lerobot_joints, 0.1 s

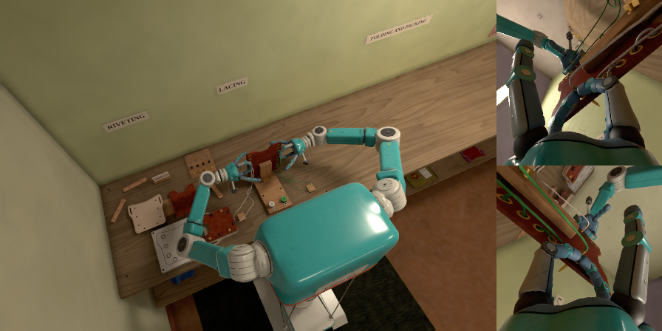R joints 60 54 -73 94 -8 38 77, 467 -64 190, 0 99 -14, 1 14 99, 0, tips 0 -6 112, 80 0 120, 0 6 112, -79 0 120. L joints 36 38 -32 93 122 -56 -69, 467 71 190, -1 -99 -14, 0 14 -99, 0, tips 0 6 111, 80 0 120, 0 -7 111, -80 0 120. Torso joints 521. Base. Camera -244 330 1379, 51 -17 -84, -40 -92 -5
{"right_j1.pos": 59.9, "right_j2.pos": 54.3, "right_j3.pos": -73.0, "right_j4.pos": 93.5, "right_j5.pos": -7.9, "right_j6.pos": 38.2, "right_j7.pos": 77.2, "right_grip.pos": 0, "right_thumb_x.pos": 0.0, "right_thumb_y.pos": -5.8, "right_thumb_z.pos": 111.9, "right_index_x.pos": 79.5, "right_index_y.pos": 0.0, "right_index_z.pos": 120.3, "right_middle_x.pos": 0.0, "right_middle_y.pos": 6.3, "right_middle_z.pos": 112.0, "right_ring_x.pos": -78.8, "right_ring_y.pos": 0.0, "right_ring_z.pos": 119.9, "left_j1.pos": 36.1, "left_j2.pos": 37.7, "left_j3.pos": -31.7, "left_j4.pos": 92.5, "left_j5.pos": 122.3, "left_j6.pos": -56.1, "left_j7.pos": -69.0, "left_grip.pos": 0, "left_thumb_x.pos": 0.0, "left_thumb_y.pos": 5.9, "left_thumb_z.pos": 111.0, "left_index_x.pos": 79.8, "left_index_y.pos": 0.0, "left_index_z.pos": 119.9, "left_middle_x.pos": 0.0, "left_middle_y.pos": -6.7, "left_middle_z.pos": 110.7, "left_ring_x.pos": -79.8, "left_ring_y.pos": 0.0, "left_ring_z.pos": 120.0, "t1.pos": 521.1, "forward.pos": 0.0, "left.pos": 0.0, "turn_left.pos": 0.0}

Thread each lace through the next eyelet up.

{"right_j1.pos": 59.9, "right_j2.pos": 54.3, "right_j3.pos": -73.0, "right_j4.pos": 93.5, "right_j5.pos": -7.9, "right_j6.pos": 38.2, "right_j7.pos": 77.2, "right_grip.pos": 1, "right_thumb_x.pos": 0.0, "right_thumb_y.pos": -7.8, "right_thumb_z.pos": 111.9, "right_index_x.pos": 79.4, "right_index_y.pos": 0.0, "right_index_z.pos": 120.3, "right_middle_x.pos": 0.0, "right_middle_y.pos": 8.3, "right_middle_z.pos": 112.0, "right_ring_x.pos": -78.9, "right_ring_y.pos": 0.0, "right_ring_z.pos": 119.8, "left_j1.pos": 36.1, "left_j2.pos": 37.7, "left_j3.pos": -31.7, "left_j4.pos": 92.5, "left_j5.pos": 122.3, "left_j6.pos": -56.1, "left_j7.pos": -69.0, "left_grip.pos": 2, "left_thumb_x.pos": 0.0, "left_thumb_y.pos": 7.9, "left_thumb_z.pos": 111.0, "left_index_x.pos": 80.1, "left_index_y.pos": 0.0, "left_index_z.pos": 120.7, "left_middle_x.pos": 0.0, "left_middle_y.pos": -8.7, "left_middle_z.pos": 110.7, "left_ring_x.pos": -81.0, "left_ring_y.pos": 0.0, "left_ring_z.pos": 119.8, "t1.pos": 521.1, "forward.pos": 0.2, "left.pos": 0.0, "turn_left.pos": 0.0}
